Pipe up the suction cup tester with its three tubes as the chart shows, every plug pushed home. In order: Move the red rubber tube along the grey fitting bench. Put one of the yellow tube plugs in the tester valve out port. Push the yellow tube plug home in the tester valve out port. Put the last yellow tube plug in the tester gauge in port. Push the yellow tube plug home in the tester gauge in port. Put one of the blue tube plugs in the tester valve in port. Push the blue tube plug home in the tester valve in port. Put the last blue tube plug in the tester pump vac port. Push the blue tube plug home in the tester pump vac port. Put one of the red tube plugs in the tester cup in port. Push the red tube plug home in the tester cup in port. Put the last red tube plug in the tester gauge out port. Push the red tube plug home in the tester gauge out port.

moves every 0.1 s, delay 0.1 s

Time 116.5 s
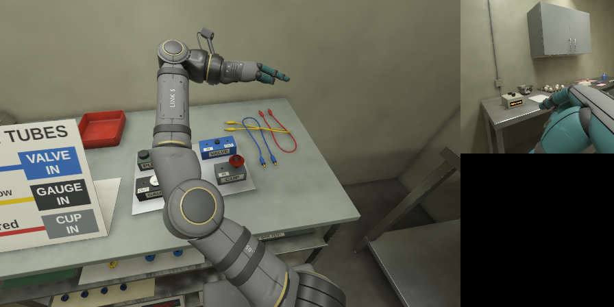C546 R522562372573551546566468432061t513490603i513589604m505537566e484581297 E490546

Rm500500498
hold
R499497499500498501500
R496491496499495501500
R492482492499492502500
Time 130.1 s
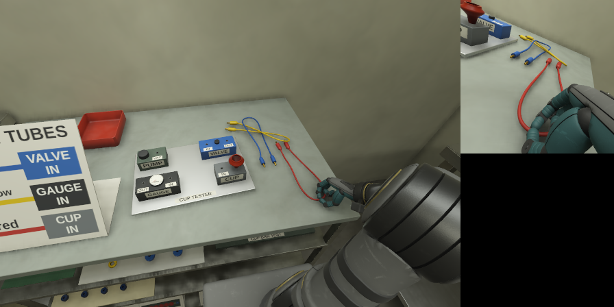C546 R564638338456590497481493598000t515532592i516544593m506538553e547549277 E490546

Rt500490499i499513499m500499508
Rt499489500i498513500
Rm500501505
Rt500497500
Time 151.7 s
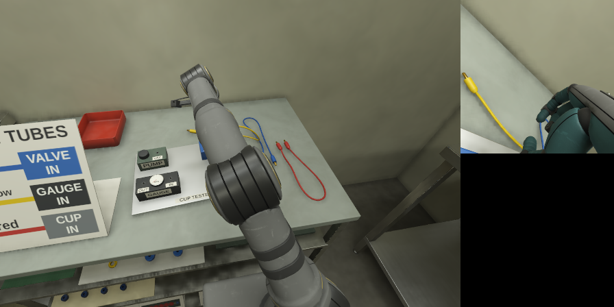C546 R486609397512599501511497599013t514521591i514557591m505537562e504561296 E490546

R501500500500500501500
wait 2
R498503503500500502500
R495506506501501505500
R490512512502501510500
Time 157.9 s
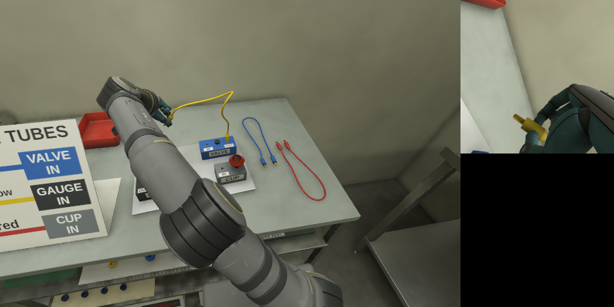C546 R456598379547585522473491596002t515528590i516548591m506538552e491565284 E490546

R501512463507491481500
R503517464508491481500
R504521465508490482500
R504523465509491482500
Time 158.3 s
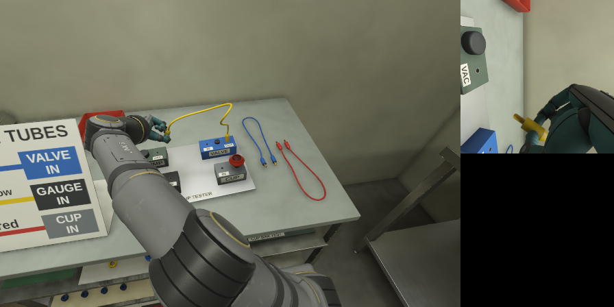C546 R457602366562570536460490591002t515528590i516548591m506538552e493561271 E490546

R504525466509491483500
R504526470509492485500
R504526475507493488500
R503524483505496492500
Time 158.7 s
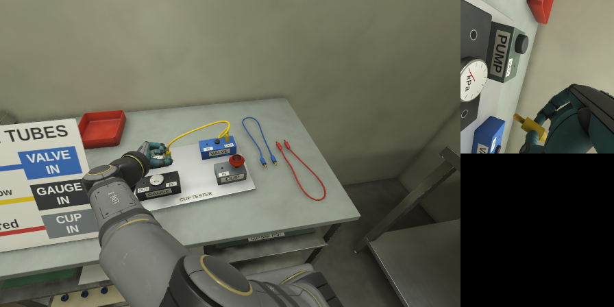C546 R458612354570550551446489584002t515528590i516548591m506538552e493562257 E490546

R502520490503498495500
R502514496
hold
R501502500
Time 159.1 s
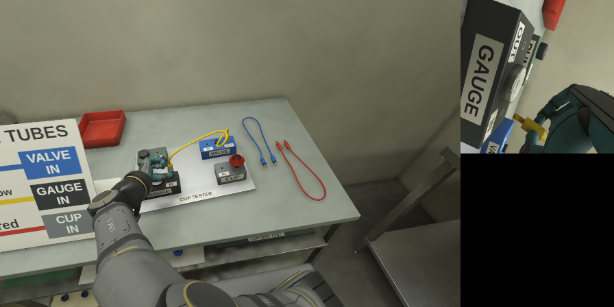C546 R459617351571545554444489582002t515528590i516548591m506538552e492564254 E490546

hold
hold
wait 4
R501502500498500497500
R500504500496500495500
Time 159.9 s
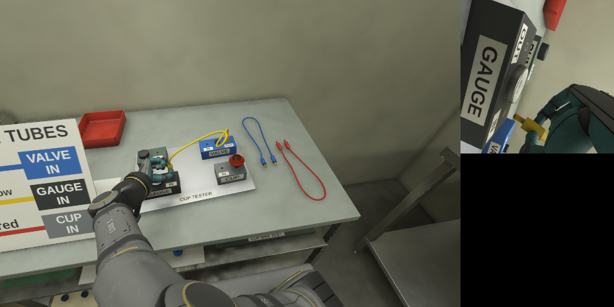C546 R459617351571545554445489583002t515528590i516548591m506538552e491564254 E490546

R500506500494500494500
R500507500494500495500
R499506499
R498504498
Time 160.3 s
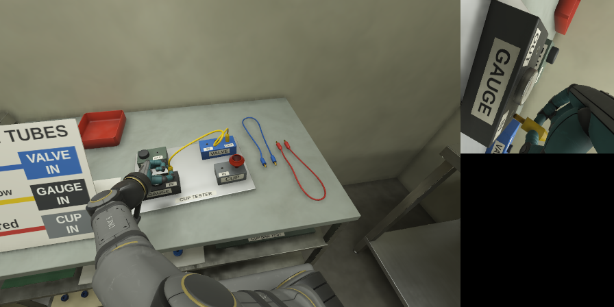C546 R459619351574544551444498583002t515528590i516548591m506538552e491564255 E490546

R497502498
R498502498
hold
R500501500
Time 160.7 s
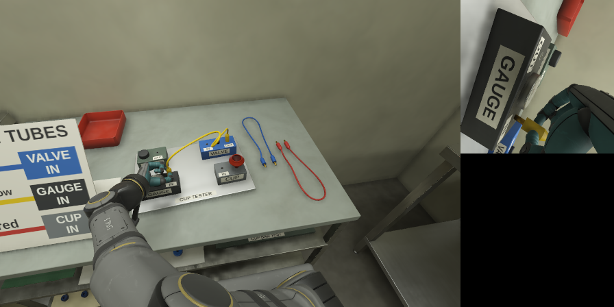C546 R458620350574544551444499583002t515528590i515548591m506538552e490565256 E490546

hold
hold
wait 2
R501502501
R501504501
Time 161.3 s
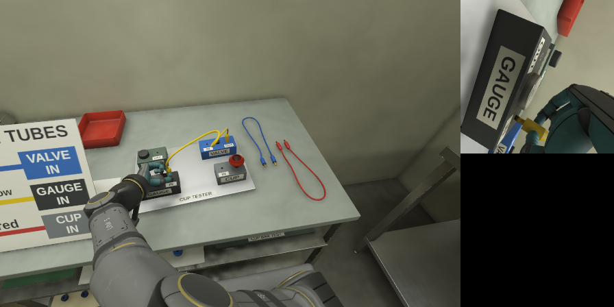C546 R458620350574544551444499583002t515528590i515548591m506538552e490565256 E490546

R501506502
R501506502
R501507502
R501507501
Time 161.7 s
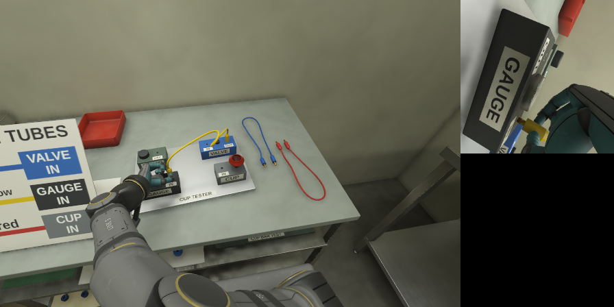C546 R458621351574544551444499583002t514528590i515548592m506538552e489565256 E490546

R501506501
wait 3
R501501501t503508496i502491495
R501498500499500501500t500501500i500499500
R502496500498500503500t500499500i500501500
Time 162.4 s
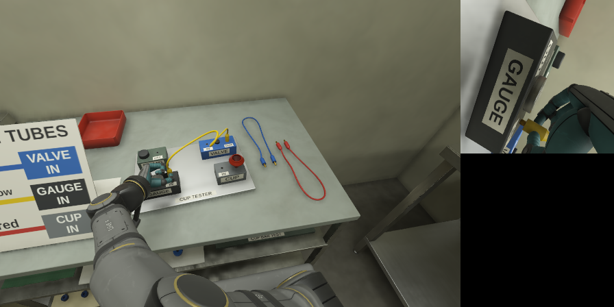C546 R458622351574544551444499583002t513528590i516548591m506538552e489566256 E490546

R502495501496500506500t499498500i499501500
R501491501493500510500t500498499i500501499
R500487502489500514500t500497499i500502499
R500484501488500517500t500497500i500503500
